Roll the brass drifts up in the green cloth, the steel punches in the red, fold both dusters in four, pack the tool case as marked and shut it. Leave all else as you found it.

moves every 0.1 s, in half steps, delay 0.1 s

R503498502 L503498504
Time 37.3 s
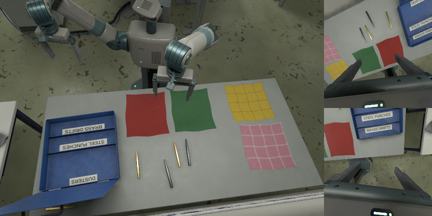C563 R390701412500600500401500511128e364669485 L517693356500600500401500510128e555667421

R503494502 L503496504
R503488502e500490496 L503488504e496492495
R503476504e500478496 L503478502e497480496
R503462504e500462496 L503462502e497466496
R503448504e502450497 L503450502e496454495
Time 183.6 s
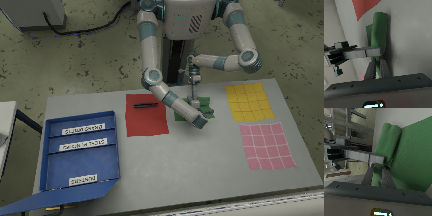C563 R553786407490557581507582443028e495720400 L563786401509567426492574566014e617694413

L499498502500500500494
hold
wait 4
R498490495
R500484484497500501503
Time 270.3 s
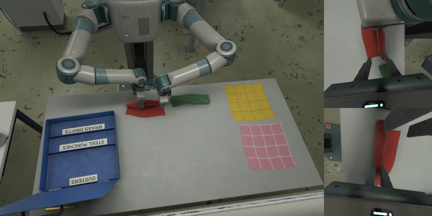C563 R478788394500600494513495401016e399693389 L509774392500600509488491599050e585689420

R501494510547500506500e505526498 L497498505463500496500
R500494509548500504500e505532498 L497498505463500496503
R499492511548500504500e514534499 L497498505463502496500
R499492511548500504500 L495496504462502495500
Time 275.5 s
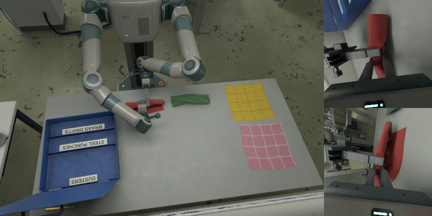C563 R478784398490557581507582443016e419719391 L488785393509567427493574567031e547703404

hold
L500498500497500501490
R499496502500500500494 L500498500497500501490
L500498500497500501490
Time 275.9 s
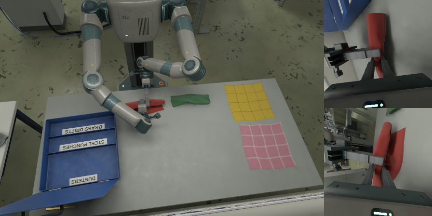C563 R478785398489557581507582443029e419720392 L488785393509567426493574566019e547703405

L499498502500500500490
R501496503499500497497 L499498502500500500490
L498498503500500500491
hold
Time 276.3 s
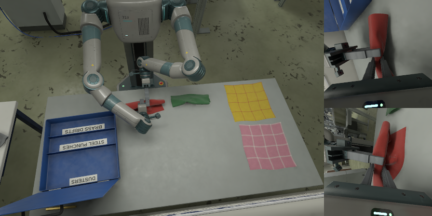C563 R478785398490557581507582443029e419720392 L488785392509566426493575566019e547703404

R500498504500500500510 L498500503
R501498503500500500504 L499500502502500501500
L501498503500500500491
R499496502 L501496503500500500491
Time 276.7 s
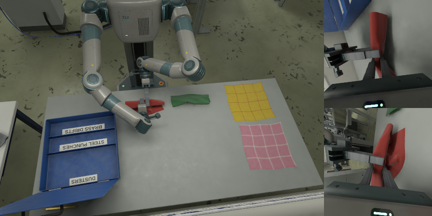C563 R478785398490557581507582443033e420720392 L488785393509567426493574566017e547703404

R498496503500500500497 L501496503500500500491e500490500
L499496502
R498496503498500499496
R498498503498500499509
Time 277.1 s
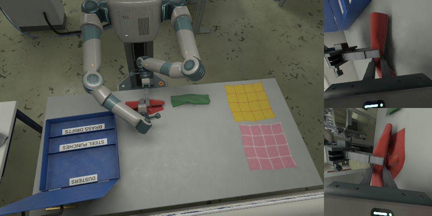C563 R478784398490557582506582443032e419720392 L488785393509567426493574566017e546702404

hold
hold
hold
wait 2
R498498503500498500509
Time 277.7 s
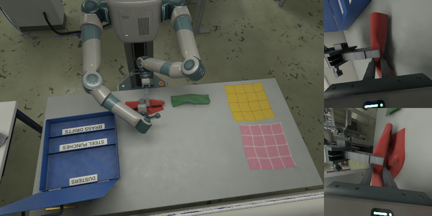C563 R478785398490557581507582443033e419720391 L488785392509567426493574567017e546702404

hold
hold
R499498502500500500500
R499496497
R500488488
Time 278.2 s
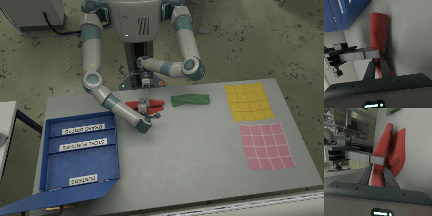C563 R478785398490557581507582443042e419720392 L488785392509567426493574567017e546702404

R499480477498500499500 L500498504502500501500
R497470464496500500500 L500498504503500502500
R492464457492500498500 L500498504507498504500
R481458455485500498500 L500498504509498505500
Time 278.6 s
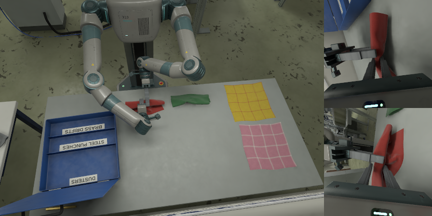C563 R478782394490558581507581442042e421718391 L488785393509568427493573567017e547702404

R463458459477500496500 L500498504511498504500
R442462468466500495500e413432483 L500498504514500503500
R426464477457500494500e379418487 L499498506517500503500
R416466483453500494500 L499498506520500502500
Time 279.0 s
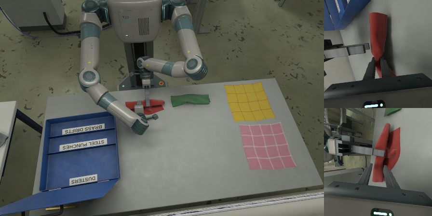C563 R473776388491568573509574433042e410708389 L488786393508573432491569572017e551700405

R418464486453502494500 L497496505523500504500
R423466489456504496500 L497498505525500505500
R437468494461508496500 L499500506531500506500
R451472498469512499500 L501502507537500507500
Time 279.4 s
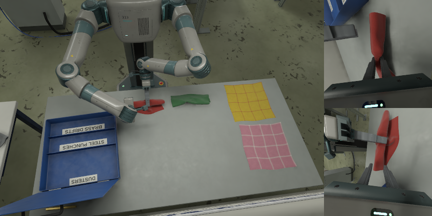C563 R460771385493584554509555417042e390697390 L488786393507581441490559580017e555697406

R464474503474516501500 L501502507543500506500
R470476504478518502500 L500502509546500507500
R474476506477520503500 L498502508546502507500e538474514
R474478506478522502500 L500500509548500508500
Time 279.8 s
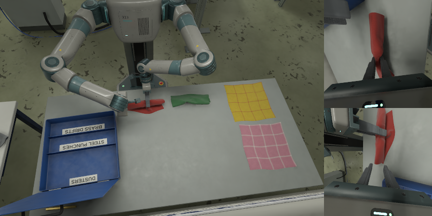C563 R454768385497591542502542409042e379691393 L488787394506592461489540591017e562693408

R476476507477522503500 L497498510548500508500
R475478509480522503500 L497498510548500508500
R476476507480520503500e460464519 L497498510548500508500
R474476506480520503500 L499498511548500508500
